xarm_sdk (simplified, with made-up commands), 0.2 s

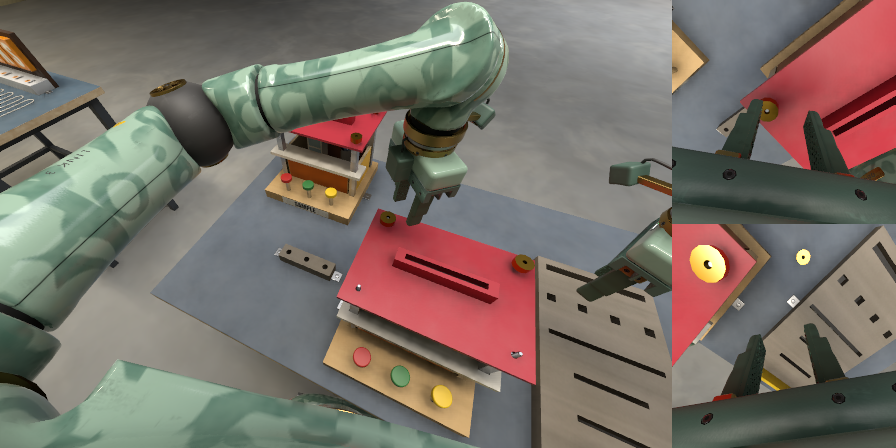R 366 -321 245, 1 0 -100, 69 -72 0, 40. L 435 -46 269, 1 0 -100, -89 -45 -1, 42. Base. Camera 147 13 584, 59 12 -80, 19 -98 0
right.set_servo_cartesian([366.5, -320.9, 244.8, 179.8, -0.3, 43.8])
right.set_gripper_position(308)
left.set_servo_cartesian([435.0, -46.3, 269.3, -179.7, -0.2, -63.4])
left.set_gripper_position(325)
base.move(0.0, 0.0, 0.0)

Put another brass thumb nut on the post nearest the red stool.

right.set_servo_cartesian([366.4, -320.4, 244.9, 179.8, -0.2, 43.9])
left.set_servo_cartesian([434.9, -45.5, 269.4, -179.7, -0.2, -63.4])
base.move(-2.1, 26.6, -5.9)
